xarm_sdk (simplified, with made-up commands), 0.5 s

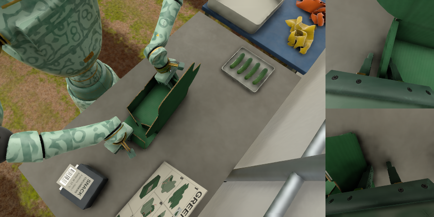R 493 -217 17, 0 0 -100, -6 -100 0, 35. L 529 136 25, 46 8 -89, 0 -100 -8, 34. Base. Camera 709 -260 813, -19 31 -93, 84 54 1
right.set_servo_cartesian([492.7, -217.0, 16.5, 180.0, -0.2, -3.4])
right.set_gripper_position(271)
left.set_servo_cartesian([529.3, 135.8, 24.9, -174.5, -27.2, -2.5])
left.set_gripper_position(264)
base.move(0.0, 0.0, 0.0)

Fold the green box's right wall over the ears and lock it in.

right.set_servo_cartesian([494.6, -204.1, 33.2, 195.9, -0.3, -3.3])
right.set_gripper_position(275)
left.set_servo_cartesian([532.4, 137.9, 13.9, -174.2, -28.2, -2.6])
